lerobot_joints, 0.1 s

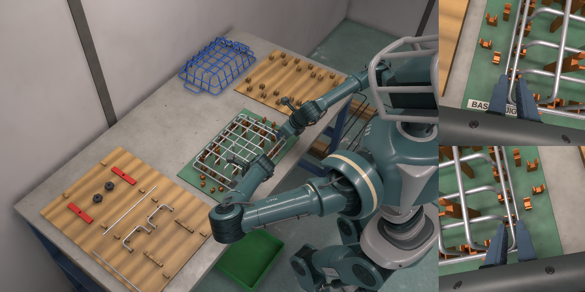R joints 74 17 -94 102 -137 76 -103, 476 25 55, 48 13 -87, 26 -97 0, 14. L joints 88 72 -116 132 -143 67 -89, 402 302 55, 49 13 -86, 25 -97 0, 14. Torso joints 382. Base. Camera -273 845 1290, 52 -37 -77, -61 -79 -3
{"right_j1.pos": 73.6, "right_j2.pos": 16.7, "right_j3.pos": -94.5, "right_j4.pos": 102.1, "right_j5.pos": -136.6, "right_j6.pos": 76.2, "right_j7.pos": -102.9, "right_grip.pos": 12, "left_j1.pos": 87.9, "left_j2.pos": 72.2, "left_j3.pos": -116.2, "left_j4.pos": 132.5, "left_j5.pos": -142.7, "left_j6.pos": 67.4, "left_j7.pos": -89.2, "left_grip.pos": 12, "t1.pos": 381.7, "forward.pos": 0.0, "left.pos": 0.0, "turn_left.pos": 0.0}

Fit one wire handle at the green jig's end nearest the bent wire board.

{"right_j1.pos": 75.8, "right_j2.pos": 17.1, "right_j3.pos": -92.9, "right_j4.pos": 103.8, "right_j5.pos": -134.1, "right_j6.pos": 78.2, "right_j7.pos": -103.2, "right_grip.pos": 12, "left_j1.pos": 92.3, "left_j2.pos": 73.4, "left_j3.pos": -116.2, "left_j4.pos": 134.4, "left_j5.pos": -138.7, "left_j6.pos": 69.2, "left_j7.pos": -91.3, "left_grip.pos": 12, "t1.pos": 383.5, "forward.pos": -0.1, "left.pos": 0.0, "turn_left.pos": 0.0}
